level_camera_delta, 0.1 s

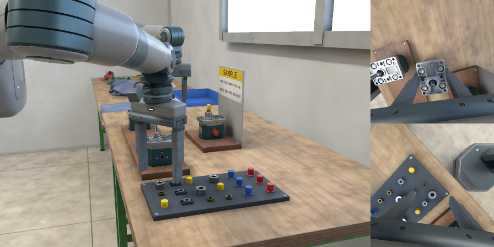R -64 313 782, 0 100 0, -80 0 60, 95. L -47 271 1301, 0 100 0, 99 0 15, 67. Base. Camera 368, 0 25 97, 100 1 0

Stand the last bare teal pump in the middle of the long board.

R500500500 L487491470500525500490 B500500500
